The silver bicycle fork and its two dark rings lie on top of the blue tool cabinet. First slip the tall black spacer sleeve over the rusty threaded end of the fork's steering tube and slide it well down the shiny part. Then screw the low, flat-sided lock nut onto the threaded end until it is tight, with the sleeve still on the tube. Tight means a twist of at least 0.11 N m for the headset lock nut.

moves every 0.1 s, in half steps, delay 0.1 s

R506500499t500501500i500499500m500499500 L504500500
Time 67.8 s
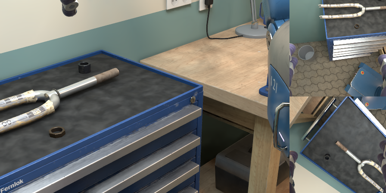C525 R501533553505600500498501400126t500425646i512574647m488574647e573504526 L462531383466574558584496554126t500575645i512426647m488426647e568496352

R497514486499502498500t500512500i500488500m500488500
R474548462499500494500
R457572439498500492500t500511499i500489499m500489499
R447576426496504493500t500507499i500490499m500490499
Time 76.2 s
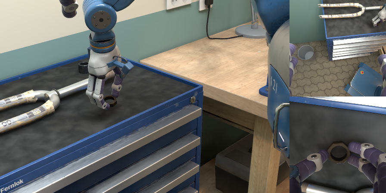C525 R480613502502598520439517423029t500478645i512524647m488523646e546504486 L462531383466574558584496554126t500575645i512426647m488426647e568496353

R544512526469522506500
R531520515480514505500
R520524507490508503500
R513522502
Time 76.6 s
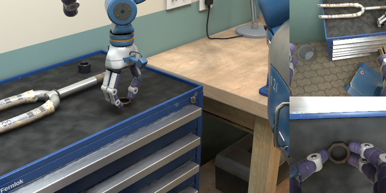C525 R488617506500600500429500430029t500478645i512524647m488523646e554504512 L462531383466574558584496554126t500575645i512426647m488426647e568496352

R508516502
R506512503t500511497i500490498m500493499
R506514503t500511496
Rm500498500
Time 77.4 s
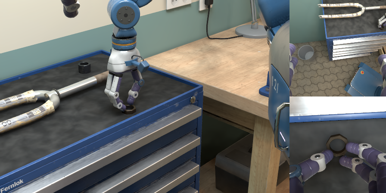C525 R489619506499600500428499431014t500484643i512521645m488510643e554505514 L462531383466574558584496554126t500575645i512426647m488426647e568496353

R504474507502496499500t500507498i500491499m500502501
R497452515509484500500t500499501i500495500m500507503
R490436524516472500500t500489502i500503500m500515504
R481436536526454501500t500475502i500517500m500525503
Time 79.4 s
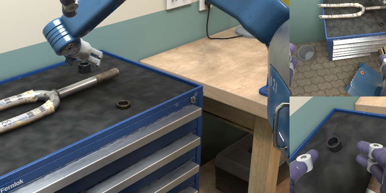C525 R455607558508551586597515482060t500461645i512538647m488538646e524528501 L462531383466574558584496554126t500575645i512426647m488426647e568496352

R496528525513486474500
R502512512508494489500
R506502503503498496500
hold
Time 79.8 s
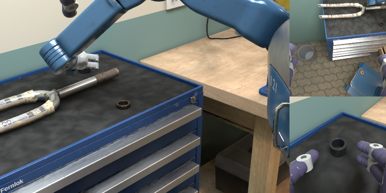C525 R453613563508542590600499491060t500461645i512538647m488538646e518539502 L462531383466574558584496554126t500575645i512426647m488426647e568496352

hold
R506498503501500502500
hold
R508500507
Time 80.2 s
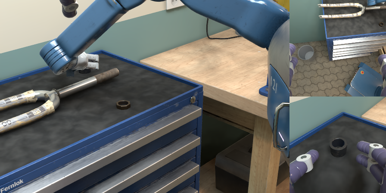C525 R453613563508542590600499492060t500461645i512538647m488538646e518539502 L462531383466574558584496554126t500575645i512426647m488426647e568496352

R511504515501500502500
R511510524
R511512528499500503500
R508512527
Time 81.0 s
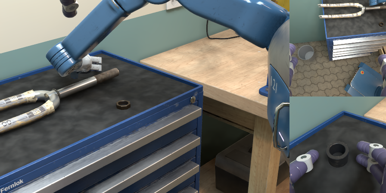C525 R454618571507542590600501492060t500461645i512538647m488538646e518542507 L462531383466574558584496554126t500575645i512426647m488426647e568496352

R508502514
R508500507
hold
hold
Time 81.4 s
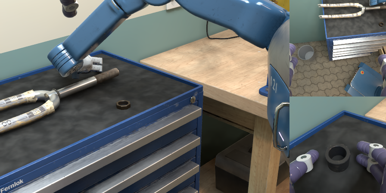C525 R454619574507542590600501492060t500461645i512538647m488538646e518543509 L462531383466574558584496554126t500575645i512426647m488426647e568496352

hold
hold
Rt500505500i500495500m500495500
hold
Rt500505500i500495500m500495500
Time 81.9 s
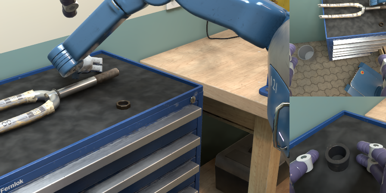C525 R454619573507542590600501492059t500461645i512538647m488537646e518543509 L462531383466574558584496554126t500575645i512426647m488426647e568496352

Rt500505500i500495500m500495500
Rt500505500i500494500m500495500
Rt500505500m500495500
Rt500505500i500494500m500495500
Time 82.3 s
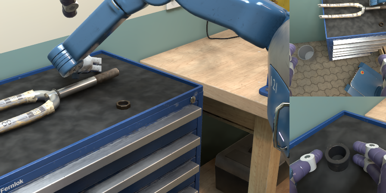C525 R454619573507542590600501492046t500468645i512531647m488531647e518543509 L462531383466574558584496554126t500575645i512426647m488426647e568496352

Rt500505500i500494500m500495500
Rt500505500i500494500m500495500
Rt500502500i500494500m500495500
Rt500499500i500494500m500500499
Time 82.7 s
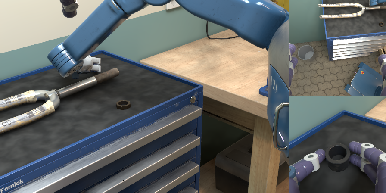C525 R454619573507542590600501492036t500473646i512525647m488526647e518543509 L462531383466574558584496554126t500575645i512426647m488426647e568496352

Rt500504499i500497499m500497499
Rt500512497i500494498m500493498
Rt500518494i500490496m500489497
Rt500518494i500488496m500488497
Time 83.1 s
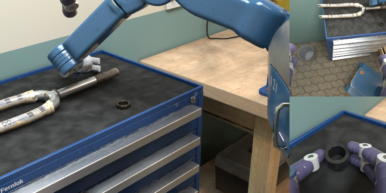C525 R454619573507542590600501492034t500473646i512523647m488525646e518543509 L462531383466574558584496554126t500575645i512426647m488426647e568496352

Ri500487496m500487497
Rm500486496
hold
hold
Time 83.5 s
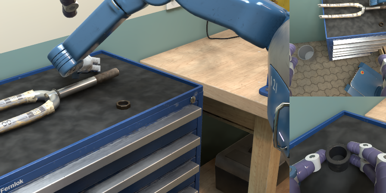C525 R454619573507542590600501492032t500475645i512523647m488525646e518543509 L462531383466574558584496554126t500575645i512426647m488426647e568496352

R510478501500502500500
R516458500497506502500
R533442498485518506500
R552438494471532509500
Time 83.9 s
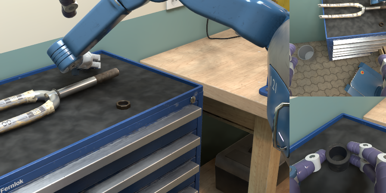C525 R455615573508543590600501490032t500475645i512523647m488525646e519540509 L462531383466574558584496554126t500575645i512426647m488426647e568496352

R570442493458542515500
R578450493446548519500
R578460495440548520500 L505498502
R574466497435548523500
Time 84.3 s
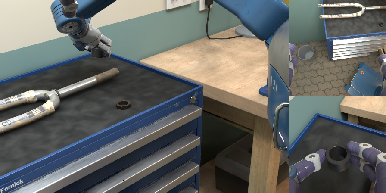C525 R468604571525569568593504463031t500475645i512522647m488525646e530528517 L462531383466574558584496554126t500575645i512426647m488426647e568496352

R568474499431542525500
R564480501431536527500
R560484501430532530500
R554488502431530532500
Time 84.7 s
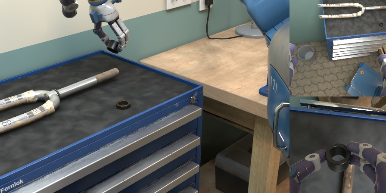C525 R480600568522596518577494437031t500475645i512522647m488525646e548523535 L462531383466574558584496554126t500575645i512426647m488426647e568496353

R545494502433524533500
R539498501438520532500
R530498499454516524500
R522498499471510514500
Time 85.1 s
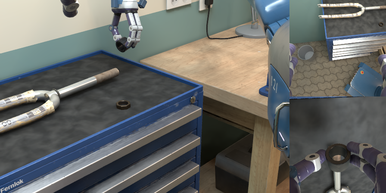C525 R487599567495594467569479431031t500475645i512522647m488525646e569534553 L462531383466574558584496554126t500575645i512426647m488426647e568496353

R519496496485504506500
hold
hold
R514498497
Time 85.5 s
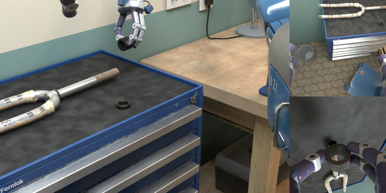C525 R488598567487588454568474431031t500475645i512522647m488525646e573540557 L462531383466574558584496554126t500575645i512426647m488426647e568496353

hold
hold
R514498497
hold
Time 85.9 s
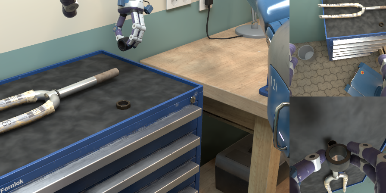C525 R488599567487588455568474431031t500475645i512522647m488525646e573540557 L462531383466574558584496554126t500575645i512426647m488426647e568496353

hold
Rt500515495i500487495
hold
hold
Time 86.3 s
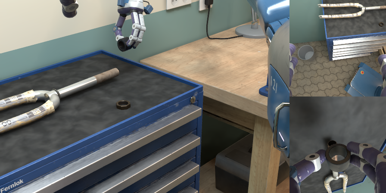C525 R488599567487588455568474431031t500475645i512522647m488525646e573540557 L462531383466574558584496554126t500575645i512426647m488426647e568496353

R515514494t500510497i500491497m500490497
R514534492t500510498
R514546492498502501500
R514554492
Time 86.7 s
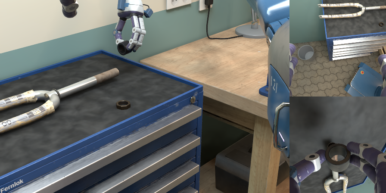C525 R488603566488588455568474431032t500475645i512522646m488525646e573541558 L462531383466574558584496554126t500575645i512426647m488426647e568496353

R514550492499502503500
R514544492
R514528492t500513496i500490497m500489497
R511518491
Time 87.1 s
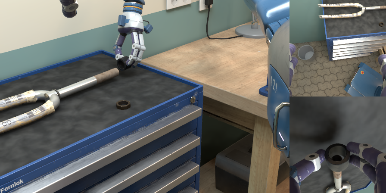C525 R487614565486588454568475431032t500474646i512522646m488525646e573546560 L462531383466574558584496554126t500575645i512426647m488426647e568496353

R508508489
R508500489
R505496488500502500500
R505494488
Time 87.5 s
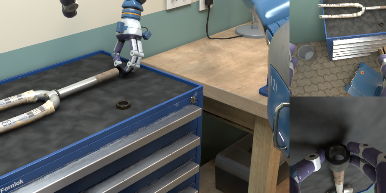C525 R486618563486588454568475431032t500474645i512522646m488525646e571546559 L462531383466574558584496554126t500575645i512426647m488426647e568496353

R506496490
R506496490
R506494490
R506494490t500514496
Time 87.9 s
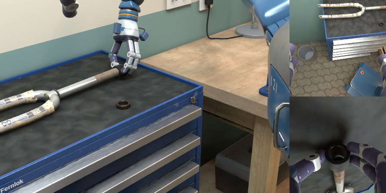C525 R484618561486588454568475431032t500474645i512522646m488525646e569544558 L462531383466574558584496554126t500575645i512426647m488426647e568496353

R507496492
R510494494
R511494496
hold
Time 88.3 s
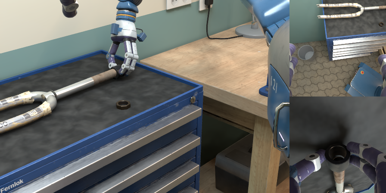C525 R482618559486588454568475431032t500475645i512522646m488525646e567543557 L462531383466574558584496554126t500575645i512426647m488426647e568496353

hold
hold
R522494506
R529490511
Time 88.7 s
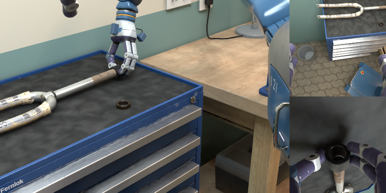C525 R482618559485588454568475431032t500475645i512522646m488525646e567542557 L462531383466574558584496554126t500575645i512426647m488426647e568496353

R533478514
R533466514
R528450509i500489497m500488497
R524440505
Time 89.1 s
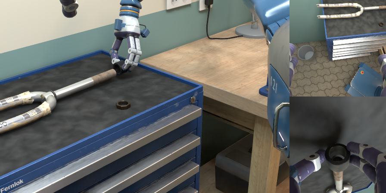C525 R485614562485588454568475431032t500475645i512522646m488525646e571544559 L462531383466574558584496554126t500575645i512426647m488426647e568496353

R522438502
R522444502
R519456501
R518472499
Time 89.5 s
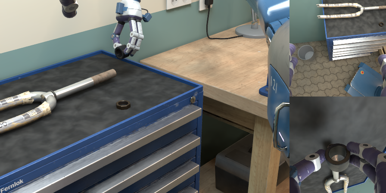C525 R486602563485588454567475430032t500475645i512522646m488525646e574541558 L462531383466574558584496554126t500575645i512426647m488426647e568496353

R516486500
hold
hold
R514516497498500501500
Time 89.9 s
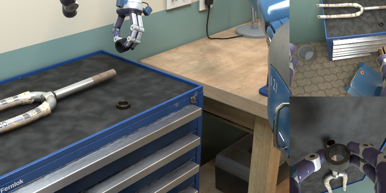C525 R487599564485588454568475431032t500475645i512522646m488525646e574540558 L462531383466574558584496554126t500575645i512426647m488426647e568496353

R513534495
R513546495498502501500
R513552495498504501500
R511550496
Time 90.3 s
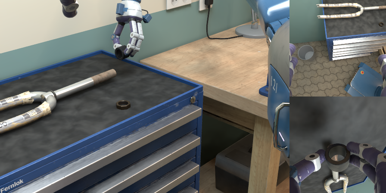C525 R486606563485587453568475431032t500475645i512522646m488525646e574543559 L462531383466574558584496554126t500575645i512426647m488426647e568496353

R512542493498502501500
R511530491t500516495i500488497m500486496
R509518492
R507506492
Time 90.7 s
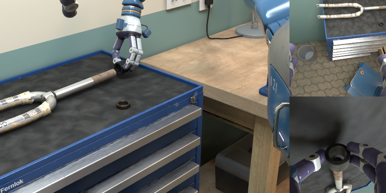C525 R485616562484587453567474430032t500475645i512522646m488524646e572546560 L462531383466574558584496554126t500575645i512426647m488426647e568496353

R509500491
R506496490
R505496488
R505496488
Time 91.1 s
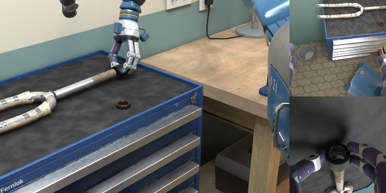C525 R483618560484587453567475430032t500475645i512522647m488524646e570545559 L462531383466574558584496554126t500575645i512426647m488426647e568496353

R506494490
R506494490
R504496491
R507496492
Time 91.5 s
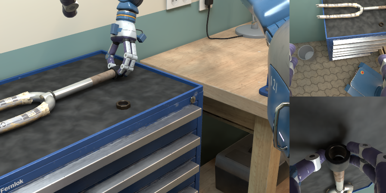C525 R481618558484587453567475430032t500475645i512522647m488524646e568543557 L462531383466574558584496554126t500575645i512426647m488426647e568496353

R510494494
R512494498
hold
hold
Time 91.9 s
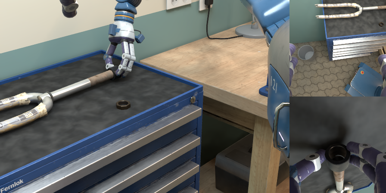C525 R480618557483586453567475430032t500475645i512522647m488524646e566542557 L462531383466574558584496554126t500575645i512426647m488426647e568496353

R517494502
R520494503
hold
hold
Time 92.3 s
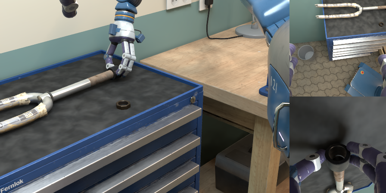C525 R480618557483587453567475430031t500475645i512522647m488524646e567542557 L462531383466574558584496554126t500575645i512426647m488426647e568496353

hold
hold
R515494498
R512494498
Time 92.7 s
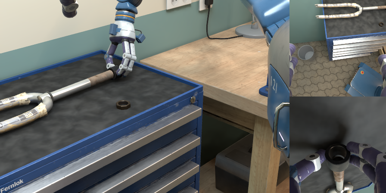C525 R481618557483587453567475430031t500475645i512522647m488524646e567542557 L462531383466574558584496554126t500575645i512426647m488426647e568496353

R511494496
R511496496
R511496496
R510496497
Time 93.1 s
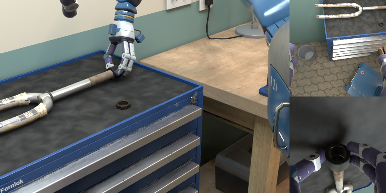C525 R480618557483587453567475430031t500475645i512522647m488524646e567542557 L462531383466574558584496554126t500575645i512426647m488426647e568496353

R509496495
hold
hold
hold
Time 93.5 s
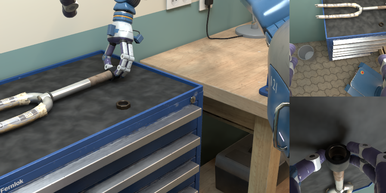C525 R479618556484587453567475430031t500475645i512522647m488524646e565541556 L462531383466574558584496554126t500575645i512426647m488426647e568496353

hold
hold
R509494495
R503494489502500499500
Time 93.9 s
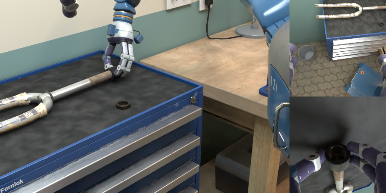C525 R479618556483587453567475430031t500475645i512522647m488524646e565541556 L462531383466574558584496554126t500575645i512426647m488426647e568496353

R498494485503500498500
R493496479503500498500
R483498470505500502500
R476498465506502506500
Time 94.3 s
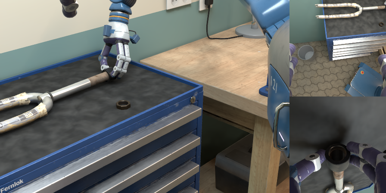C525 R476618553484588454568476430031t500475645i512522647m488524646e562538553 L462531383466574558584496554126t500575645i512426647m488426647e568496353

R472496463507502508500
R470496462508500507500
R472498463508500507500
R474498466506502506500
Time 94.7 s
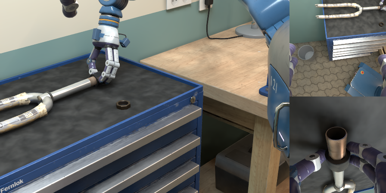C525 R467618545481589459569483430031t500475645i512522647m488524646e555534547 L462531383466574558584496554126t500575645i512426647m488426647e568496353

R481498474503502505500
R492498486502502503500
R502496495
R509494500501500502500
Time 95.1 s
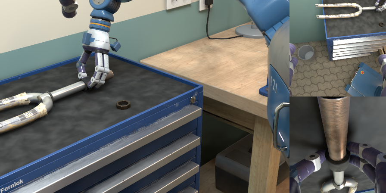C525 R461618539477590462569487429031t500475645i512522647m488524646e551531543 L462531383466574558584496554126t500575645i512426647m488426647e568496353

hold
hold
hold
hold
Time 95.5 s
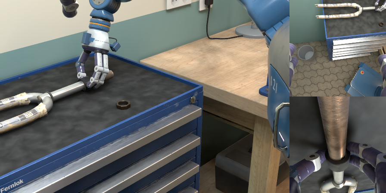C525 R461618538477590462569488429031t500475645i512522647m488524646e551530543 L462531383466574558584496554126t500575645i512426647m488426647e568496353

R509496504
hold
hold
hold
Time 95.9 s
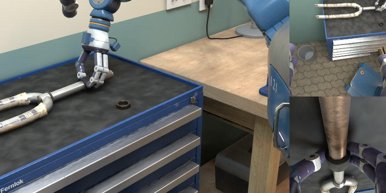C525 R461618539477590462569488429031t500475645i512522647m488524646e551530543 L462531383466574558584496554126t500575645i512426647m488426647e568496353

R497496490503502501500
R486498478504502503500
R476498470505500504500
R471498466507500505500
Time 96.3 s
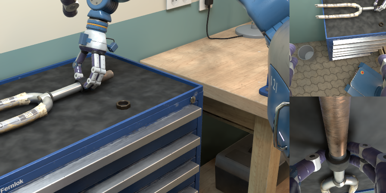C525 R458618536476590464569490429031t500475645i512522647m488524646e548529540 L462531383466574558584496554126t500575645i512426647m488426647e568496353

R470500462507502505500
R470500462506502506500
R469498465506500506500
R473498469506500506500
